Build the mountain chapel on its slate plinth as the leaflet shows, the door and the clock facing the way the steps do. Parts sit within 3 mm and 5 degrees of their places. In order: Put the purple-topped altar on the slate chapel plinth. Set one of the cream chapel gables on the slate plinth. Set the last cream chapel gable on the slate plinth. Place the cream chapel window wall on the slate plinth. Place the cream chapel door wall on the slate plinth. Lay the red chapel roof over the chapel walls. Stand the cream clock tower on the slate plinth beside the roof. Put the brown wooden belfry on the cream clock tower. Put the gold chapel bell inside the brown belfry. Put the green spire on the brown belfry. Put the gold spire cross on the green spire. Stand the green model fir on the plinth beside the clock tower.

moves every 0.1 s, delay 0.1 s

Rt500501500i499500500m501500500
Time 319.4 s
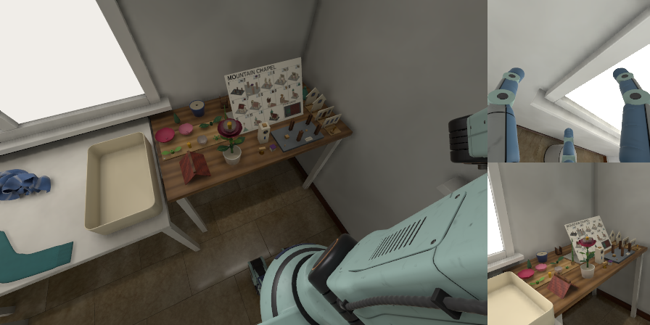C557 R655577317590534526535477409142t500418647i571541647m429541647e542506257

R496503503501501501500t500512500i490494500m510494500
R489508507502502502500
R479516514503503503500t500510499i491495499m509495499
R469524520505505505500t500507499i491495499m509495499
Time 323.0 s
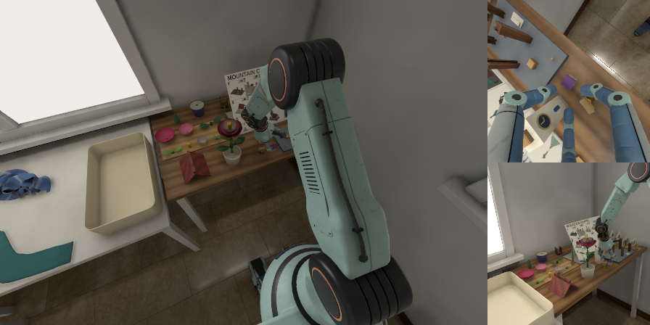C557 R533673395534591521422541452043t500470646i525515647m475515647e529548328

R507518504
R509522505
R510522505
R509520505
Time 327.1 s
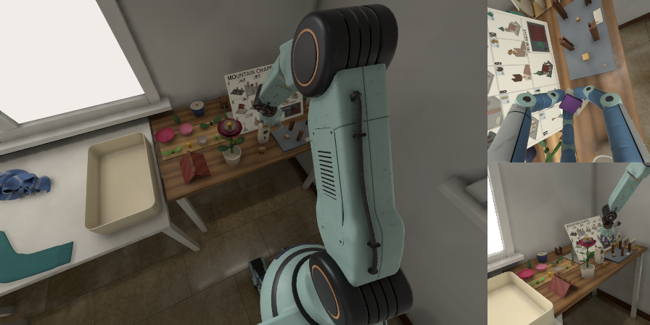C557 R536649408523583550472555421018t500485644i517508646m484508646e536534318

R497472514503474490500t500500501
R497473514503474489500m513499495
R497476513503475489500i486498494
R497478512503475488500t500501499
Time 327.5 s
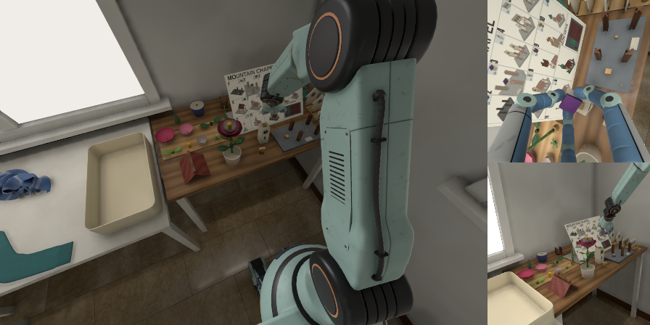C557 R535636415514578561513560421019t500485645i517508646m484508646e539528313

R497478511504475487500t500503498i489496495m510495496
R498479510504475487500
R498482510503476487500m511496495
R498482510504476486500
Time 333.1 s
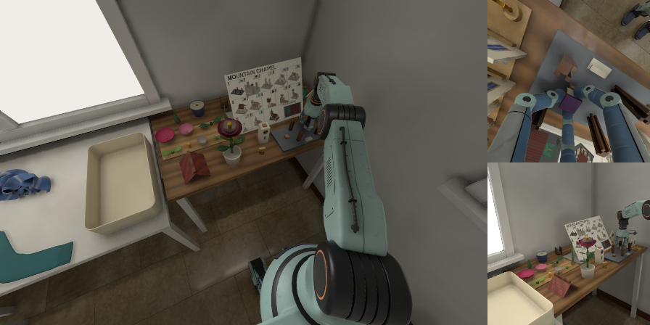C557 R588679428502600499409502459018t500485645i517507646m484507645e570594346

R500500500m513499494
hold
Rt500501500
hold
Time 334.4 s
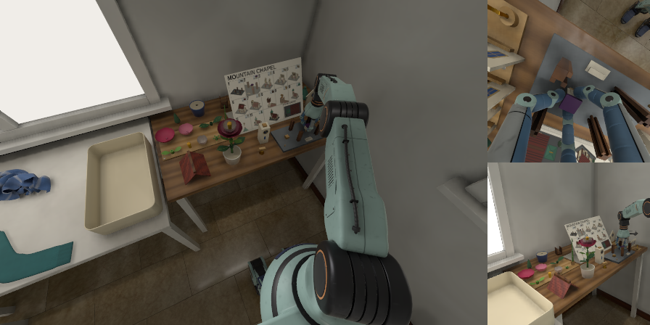C557 R589679426502600499408502462018t500485645i517507646m484507645e570591346

R500502500
R500503500
R500505500t500504498i489496495m510496496
R500506500
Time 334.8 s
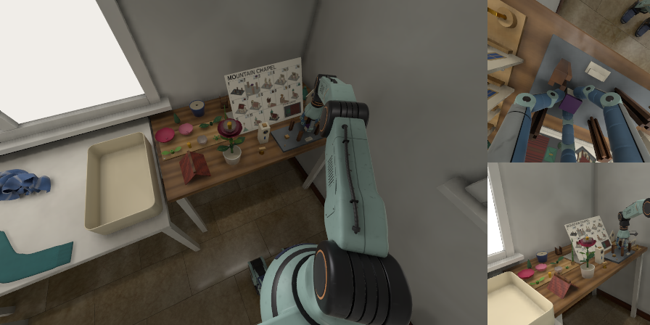C557 R589680426502600499407502462019t500484645i517507646m484507645e570592346

R500507500
R500506500t500502499
R500504500
Rm511497495
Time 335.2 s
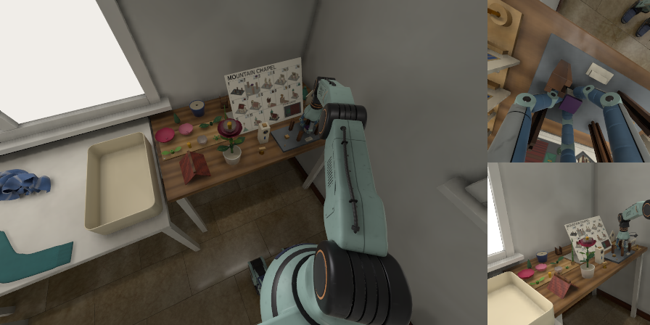C557 R589683426502600499407502462018t500485644i517507645m484507645e570594346

Ri489497496
Rm511498496
Ri491498497m508498497
Rt500501500i497499499m503499499
Rt500499500i501500500m499500500
Rt500497500i503502500m497502500
Rt500495500i504503500m496503500
Rt500489501i508507500m492507500
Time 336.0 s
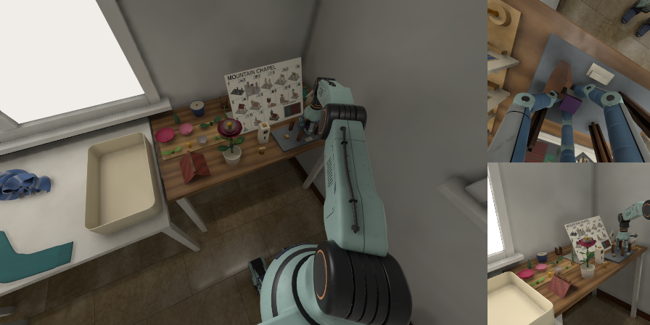C557 R589684426502600499407502462023t500483644i519507646m482507645e570594346

Rt500490502i506506501m493506501
Rt500492502
Rm498502501
Ri500501500
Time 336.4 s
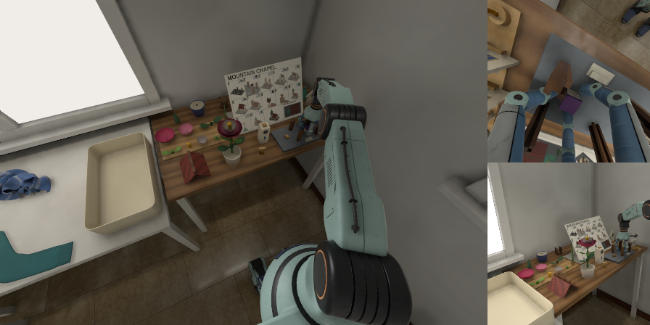C557 R589684426502600499407502462042t500471647i525514647m474513646e570594346

R500499500i500501500m500501500
R500496500m500501500
R500491500
R500480500
R502469499501501499500t500505500i496498500m504498500
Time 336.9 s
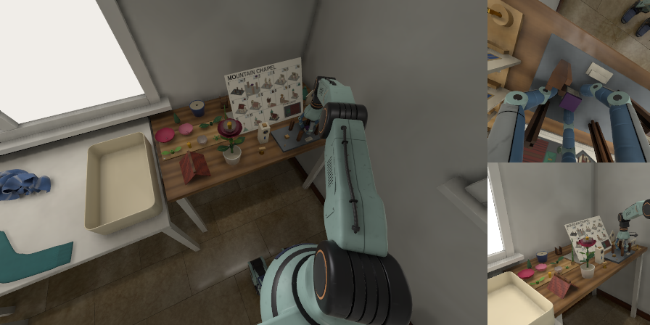C557 R589682426502600499407502462043t500471647i525514647m474514646e570593346

R507461497504503496500
R514456495507506492500t500505500i495498500m504498500
R523457491510509487500t500502499i498499499
R532462488513511483500t500505498i494496498m506496498
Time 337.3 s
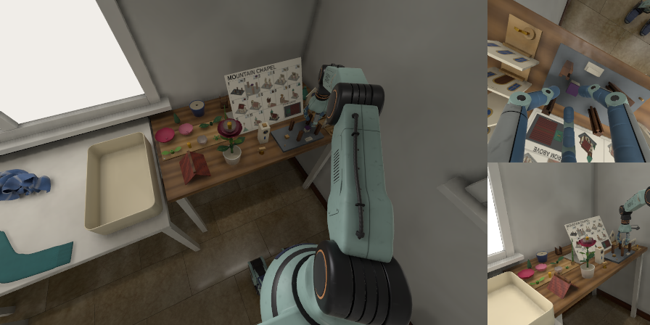C557 R592666425509600505406510467034t500476647i522513647m478513646e569573342

R537470486514512481500t500502499i498499499m502499499
R539477485514513481500t500504499i495497498m505497498
R540484486514513481500t500498501i502501501m499501501
R539491487515512481500
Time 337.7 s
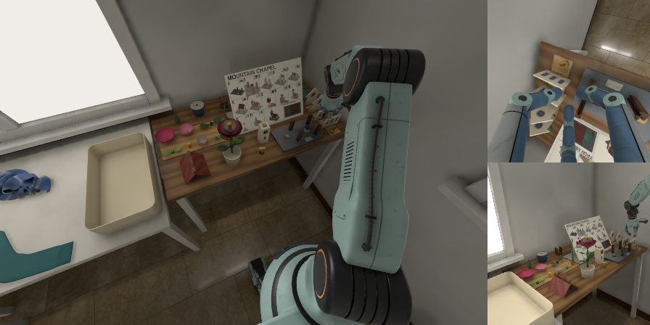C557 R609652420536591521409539489026t500479645i518510645m482511645e567552334

R535501488514512481500
R530508490513511482500
R522511494510508486500
R513511497507505491500
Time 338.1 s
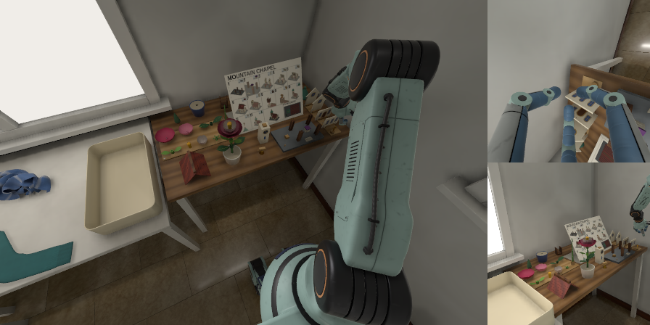C557 R625650415563572530422561515029t500477646i520511646m481511646e567549332

R506507499504503495500
R502503500
hold
hold
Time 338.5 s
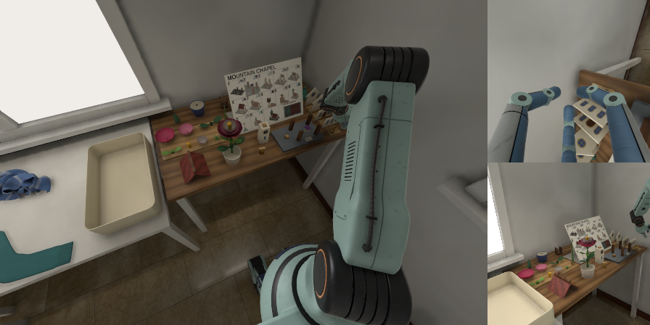C557 R629653414570564531429566523030t500477646i520511646m481511646e567553334

B501500500
B507501500
B519503500
B533504501
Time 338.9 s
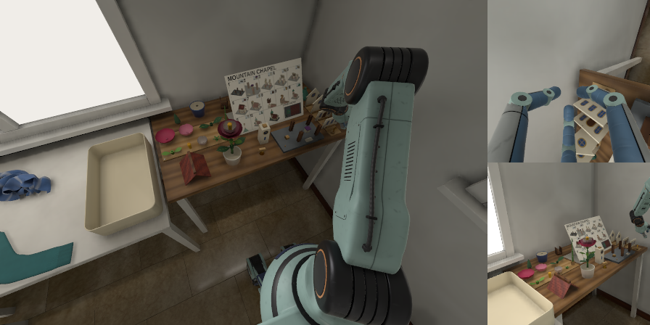C557 R628653415570564532429566523030t500477646i520511646m481511646e567553334

B545506501
B553507501
B558508501
B561508501
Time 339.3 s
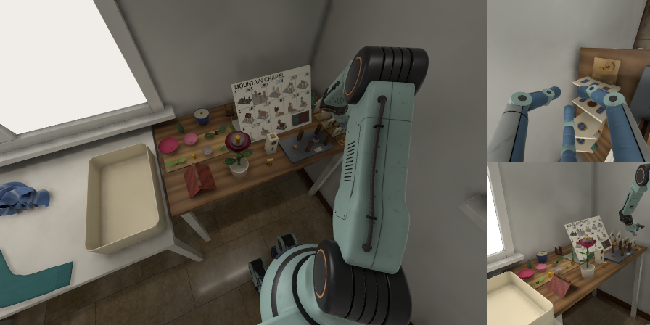C557 R629653414570564531429566523030t500477646i520511646m481511646e569553331

B560508501
B554507501
B546506501
B536504500
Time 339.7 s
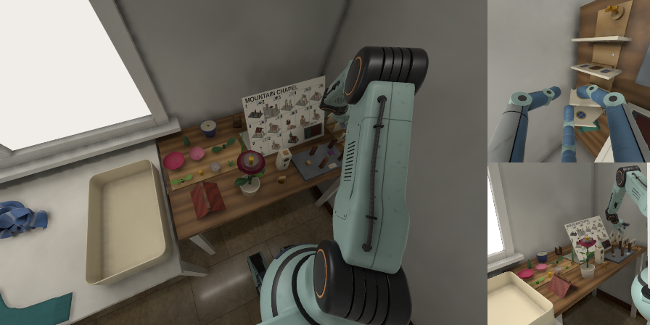C557 R629653414570564531429566523030t500477646i520511646m481511646e569553331

B523503500
B510501500
hold
hold
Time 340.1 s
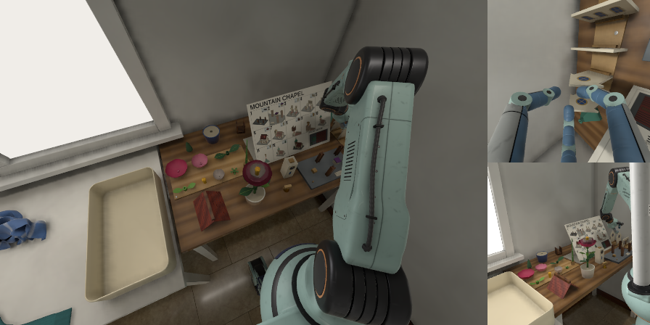C557 R629653414570564531429566523030t500477646i520511646m481511646e568553333

hold
hold
hold
hold
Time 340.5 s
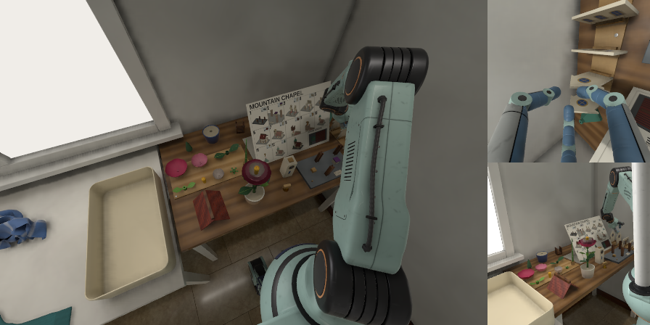C557 R629653414570564531429566523030t500477646i520511646m481511646e568553334

hold
R501500499
R503500498
R504500498500501500500
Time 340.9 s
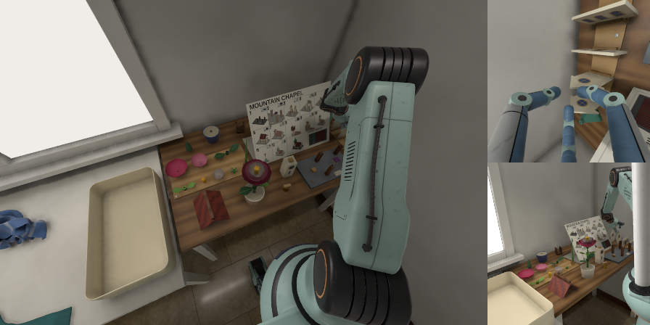C557 R629653414570564531429566523030t500477646i520511646m481511646e568553334

R503500498
hold
hold
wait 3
R502504500
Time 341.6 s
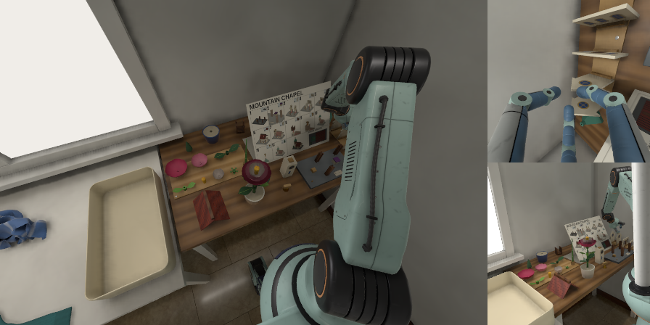C557 R630653413570564531429566524030t500477646i520511646m481511646e568553334

R504510501
R507516503
R509520504
R509520504
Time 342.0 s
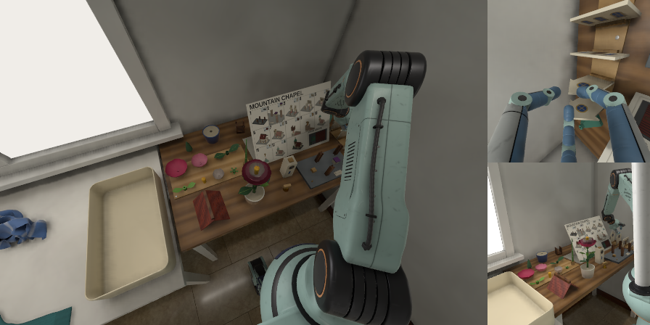C557 R632657414570564531429566524030t500477646i520511646m481511646e569556335

R508517503
R505512502
R502507502
R501503501
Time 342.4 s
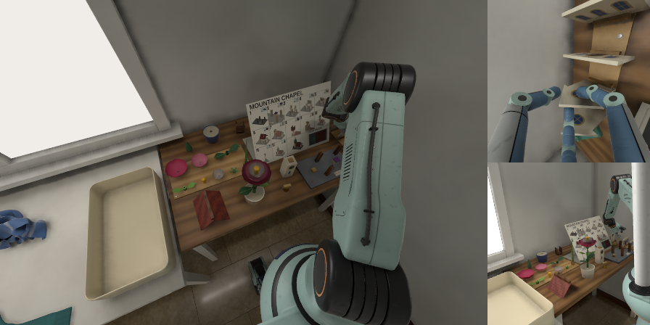C557 R635664415570564531429566524030t500477646i520511646m481511646e572562338

hold
hold
Rt500504500i496498500m504498500
hold
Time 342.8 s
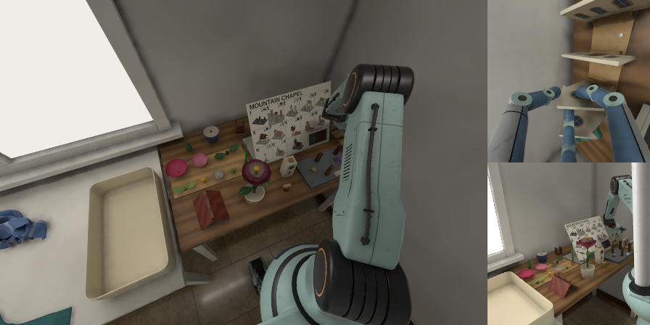C557 R635665416570564531429566524030t500477646i520511646m481511646e572563338

Rt500504500m504498500
Rt500504500i496498500m504498500
Rt500504500i496498500m504498500
Rt500504500i496498500m504497500
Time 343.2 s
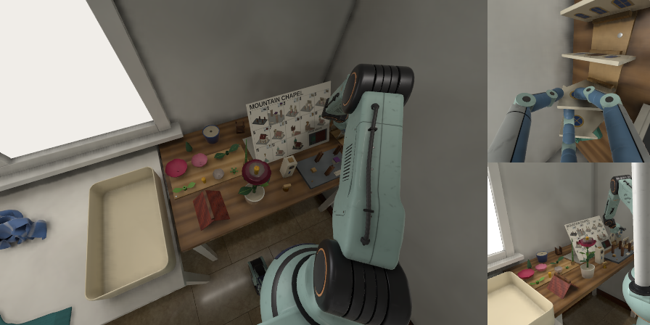C557 R635665416570564531429566524019t500483646i515509646m485509646e572563338

Rt500504500i496498500m504497500
Rt500504500i496498500m504497500
Rt500504500i496498500m504498500
Rt500505500i496497500m500500499
Rt500505500i500500499m500500499
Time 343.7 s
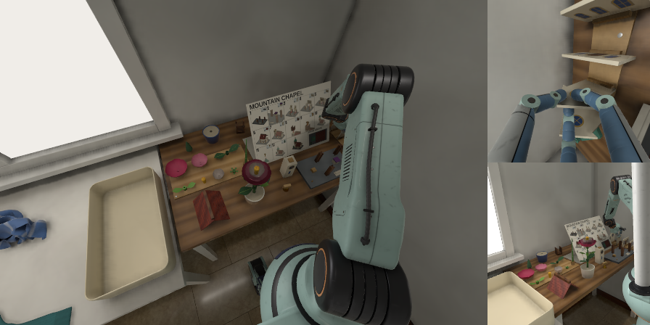C557 R635665416570564531429566524009t500488647i511506647m489506647e572563338

Rt500501499i498499499m503498498
Rt500507495i488494493m515491492
Rt500515490i478488485m525486483
Rt500521487i474486479m530483477
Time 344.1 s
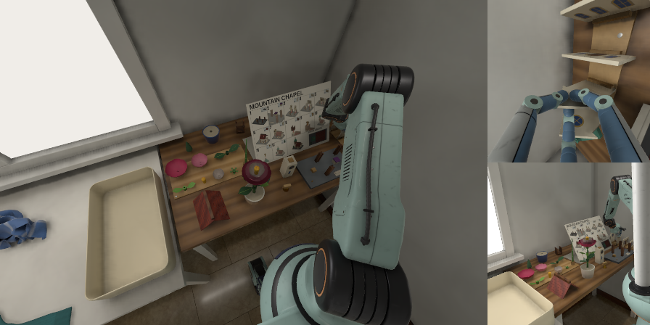C557 R635665416570564531429566524005t500491646i508504646m489506647e572563338

R500497500i476489482
R500492500t500519488i477490482m529483477
R500485499t500518488i477488481
R500480499m528483478
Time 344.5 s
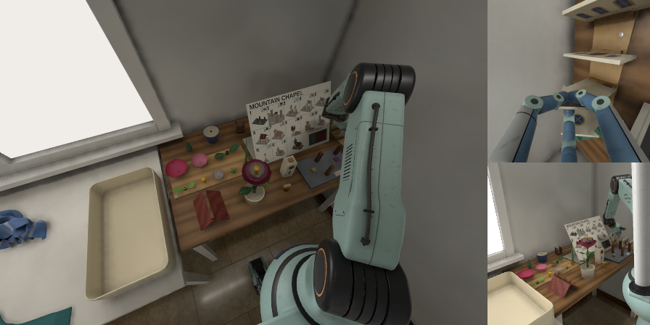C557 R635663416570564531429566524000t500493645i506502644m491506646e572562338

R500481500
R500486500t500519488
R500492500
R500497500
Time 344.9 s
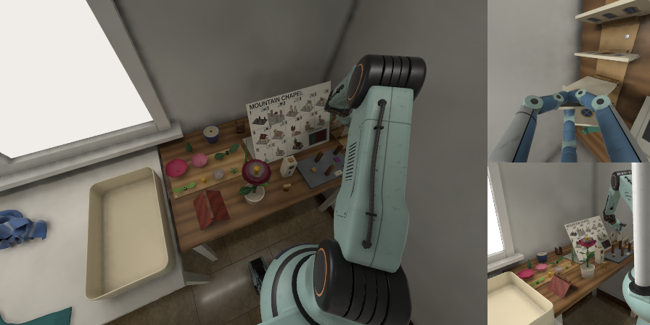C557 R635656416570564531429566524000t500493645i506501644m491506646e571557335

hold
hold
R498493500500499500500
R495484498500497500500
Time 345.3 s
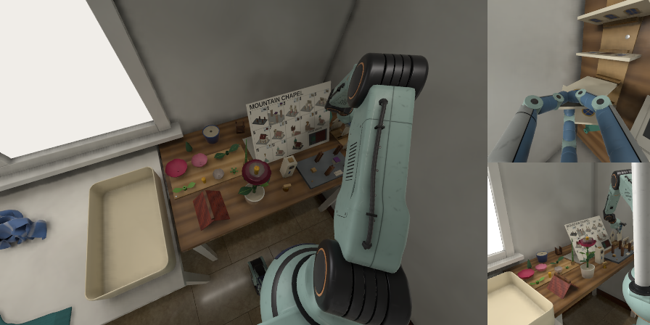C557 R635655415570564531429566523000t500493645i506501644m491506646e571556335

R491472496500495501500
R488463495500492501500
R486457492500490501500
R485456490500489501500
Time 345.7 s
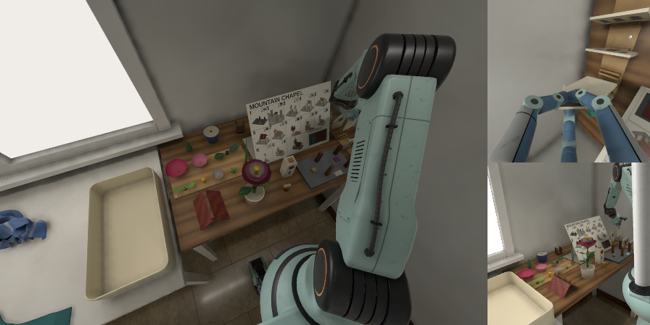C557 R631641414566565538426566516000t500493645i506501644m491506646e569546329

R484456487500487501500
R484457484499485501500
R485459479499484501500
R485461476499482500500
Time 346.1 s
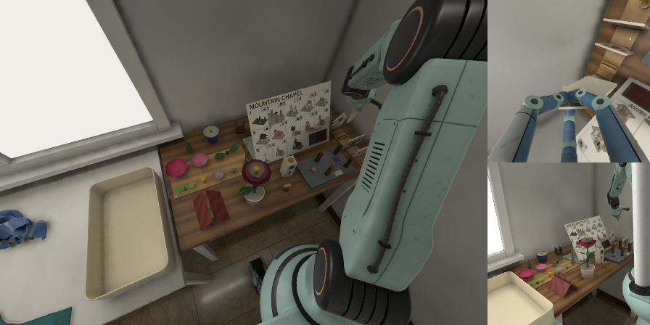C557 R623622408556565550424565500000t500493645i506501644m491506646e565529314

R485464471498480499500
R486468469498480499500
R491478475499484499500
R495491483498490500500
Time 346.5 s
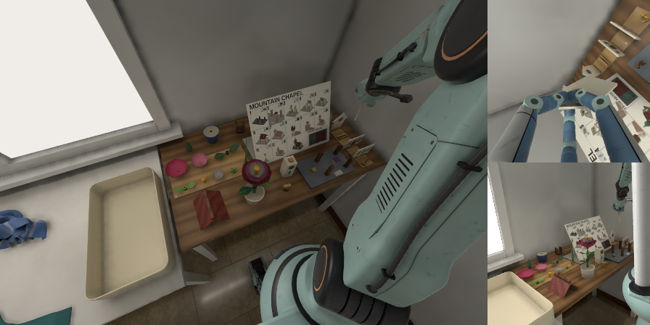C557 R617606396541566563429566478000t500493645i506501644m491506646e562515295

R497497488498493500500
R498495489499493499500
R497494488500493499500
R497495487501493499500
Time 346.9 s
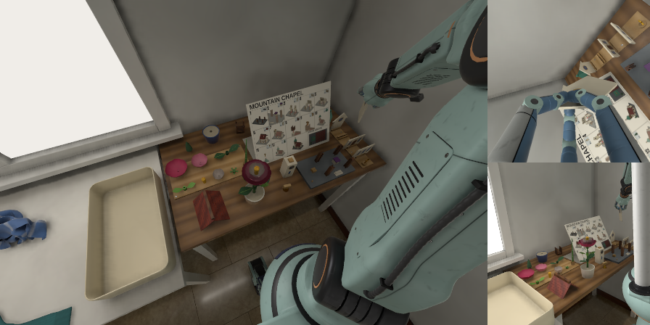C557 R615604390535567566433567468000t500493645i506501644m492506646e560512287

R497495485501491498500
R496497472500484497500
R493501460500477497500
R490512457500476499500i476489481
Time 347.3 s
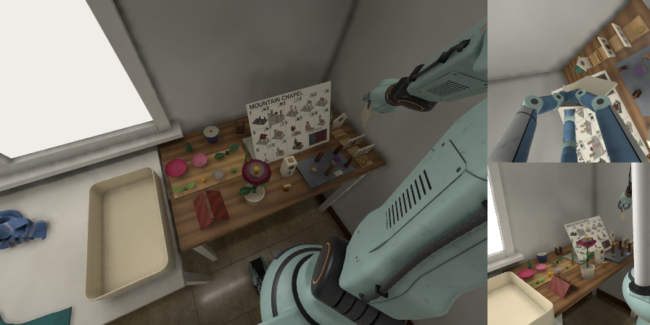C557 R613602380523566572442569456000t500493645i506501644m492506646e559509280

R489523463499477501500
R487533473498478503500
R486540482498480505500
R484543490498482508500
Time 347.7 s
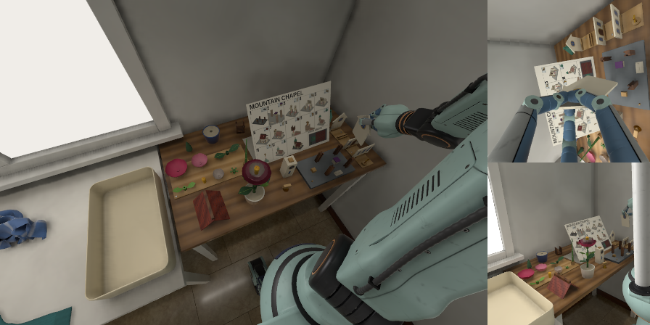C557 R607613366497567575459567438000t500493645i506501644m492507646e562509278

R483544497498484509500
R484542503499487508500
R486539506499489506500
R490534505499493504500
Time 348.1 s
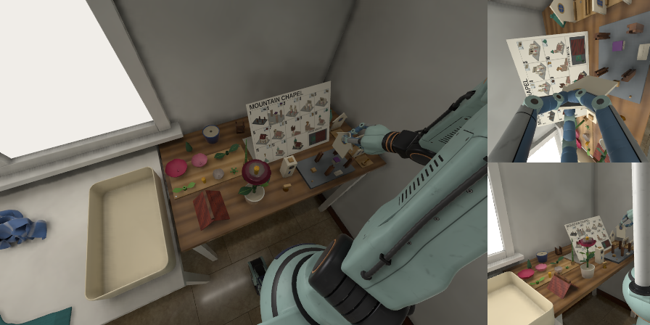C557 R599632366473566570467562429000t500493645i506501644m492507646e576516291

R494527503500496503500
R498517501
R500510500500500500500
R500504500
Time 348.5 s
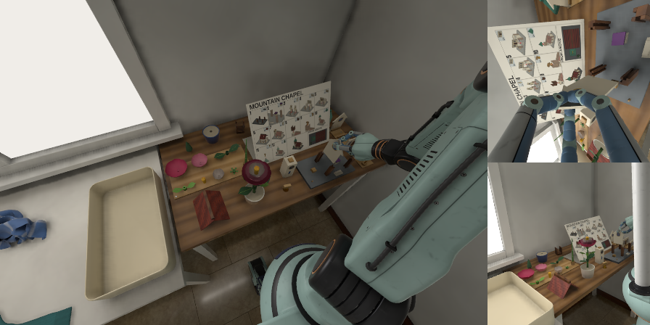C557 R597642367467565568469560427000t500493645i506501644m492507646e584524300

hold
hold
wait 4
R500502500499501501500
R500503500498503501500
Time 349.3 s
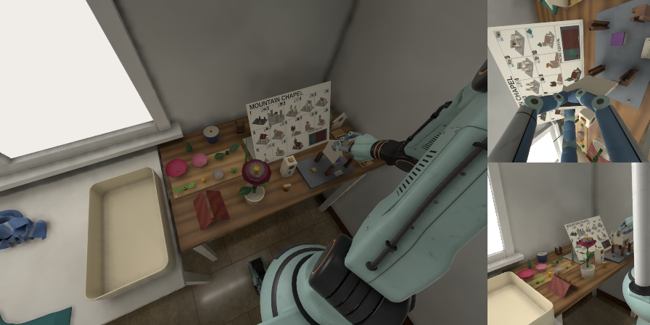C557 R597643367467566568468560427000t500493645i506501644m492507646e585524301

R501505501499502501500
R500507500
R500509500
R500509500
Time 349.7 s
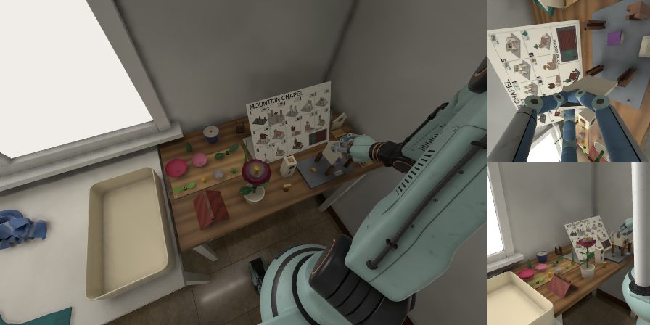C557 R597645367468566568466559426000t500493645i506501644m492507646e586526302

R500506500
hold
hold
hold
R500507500
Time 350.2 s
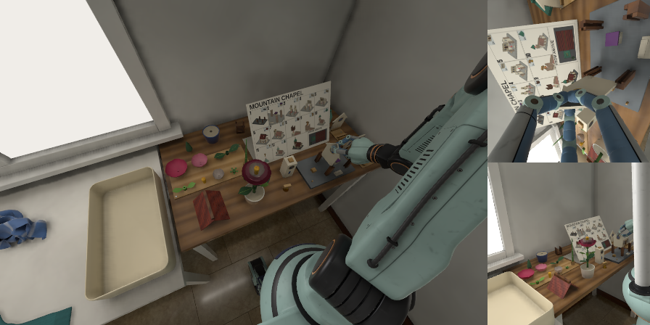C557 R597648367468566568466559426000t500493645i506501644m492507646e587527304

R500514500
R500522500
R500526500
R500526500
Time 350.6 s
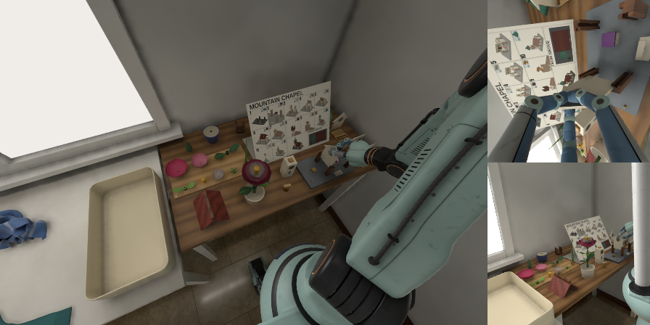C557 R597653367467566568466559426000t500493645i506501644m492507646e590531307

R500522500
R500515500
R500508500
hold
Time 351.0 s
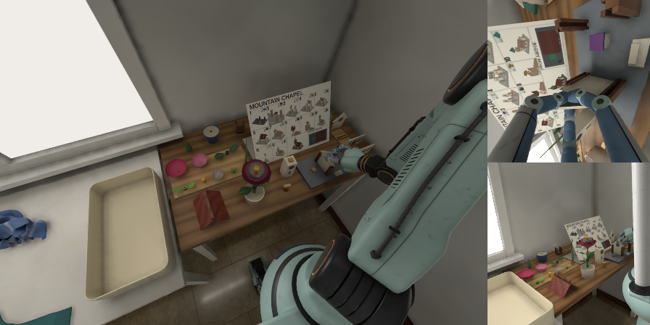C557 R597663367467566568466559426000t500493645i506501644m492507646e595538312

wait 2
Rt500514491i481491486m521486485
Rt500505497i493497496m508495496
Rt500499500i501500500m499500500
Rt500497500i503502500m498501500
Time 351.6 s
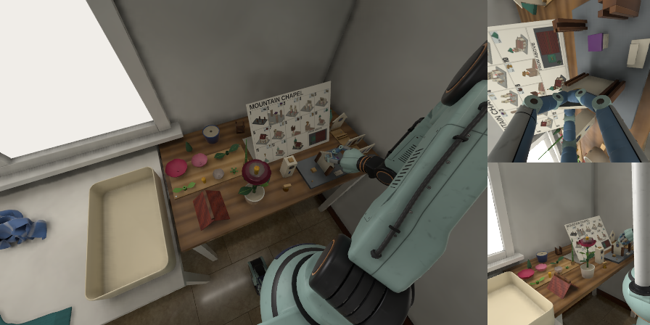C557 R597663367467566568466559426002t500492645i507501644m491507646e595539312

Rt500496500i504503500m496502499
R500501500t500487500i512509501m488506499
Rt500487501i514511502m487506500
Rt500490501i510508502m491504501
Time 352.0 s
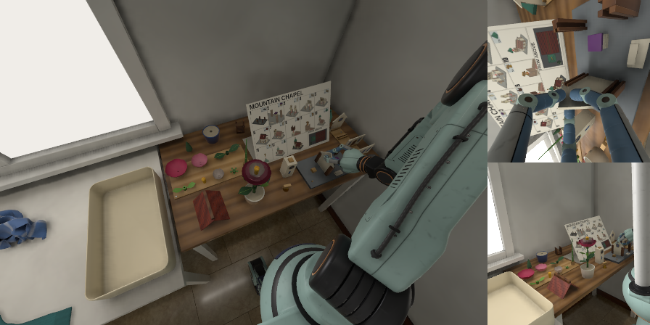C557 R597664367467566568466559426019t500482645i514506645m484511646e595539312

Rm497501501
hold
R500499500t500499500
R501496499
R502491497
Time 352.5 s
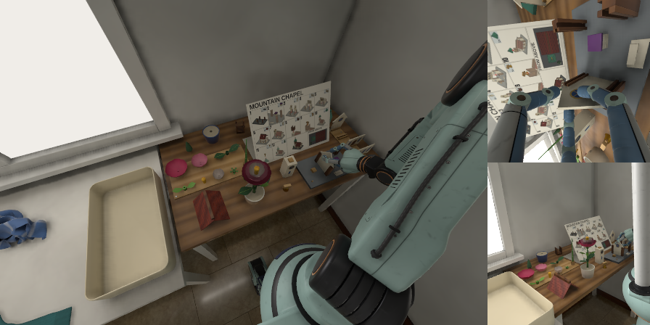C557 R597663367467566568466559426034t500476646i521512646m478513647e595539312

R505482494500501499500
R509474493499502498500i499500500m501499500
R517472501498506495500t500504499i494497498m506496498
R527474513498511492500t500500501i499500500m501499500
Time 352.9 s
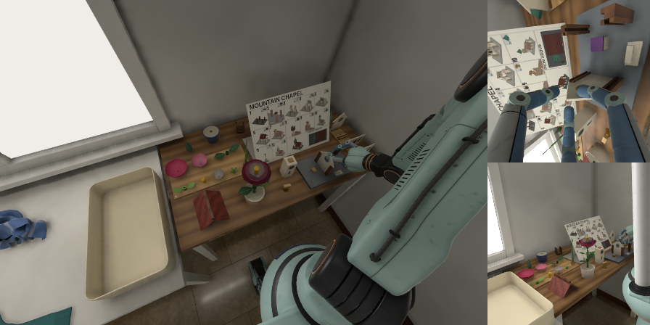C557 R600656365470567568466559427034t500475646i521512646m478513647e592533307

R534480529497515489500t500505498i493496497m507496497
R537485541495519488500t500500501i502501501m499501501
R535487550495523489500i502501501
R532488553496525491500t500498501
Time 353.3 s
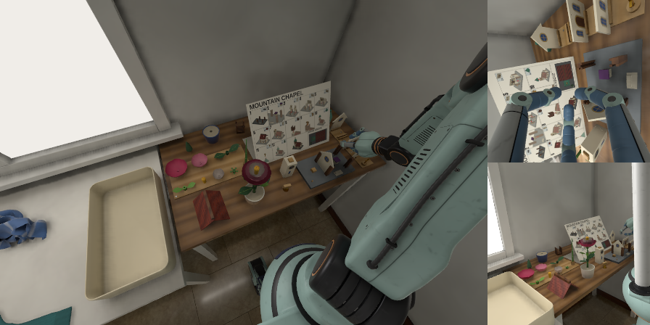C557 R614647376495573568459561432024t500479646i517510645m483510645e584526304

R527490554496526494500
R522491551497526496500m499500500
R514493537498519498500
R506497521499511500500
